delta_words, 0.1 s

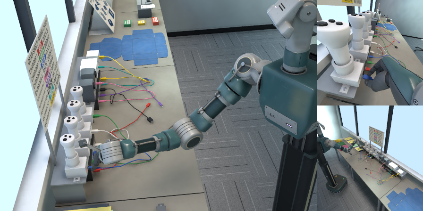R -305 1026 1086, -48 88 3, 6 0 100, 2, tips 16 35 125, 16 59 125, 6 45 62, -10 43 56, -22 42 51. Base. Camera 1168, -3 57 82, 100 5 0

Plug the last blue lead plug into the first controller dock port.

R left 4 tipaway 0 close 2t502509498i502490496m500500500r500499500l500500500 B500500500
